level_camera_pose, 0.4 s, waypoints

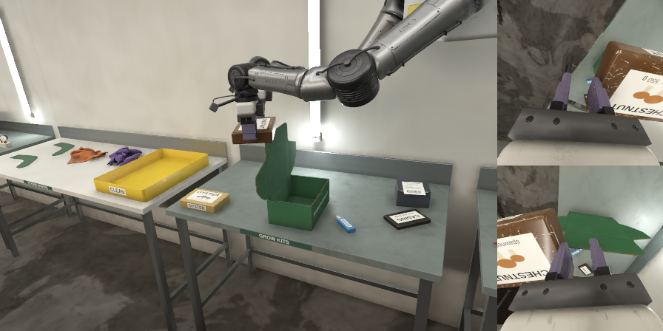R 13 288 1239, -8 100 2, 14 -1 99, 32. L -20 288 1002, 1 100 -2, 13 2 99, 31. Base. Camera 710, -3 36 93, 100 9 0
R503572560492600502514499599032 L495572500501600498513502599031 B500500500

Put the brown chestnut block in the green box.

R503571558491600500513501599035 L495571502501600500513500599035 B439532409
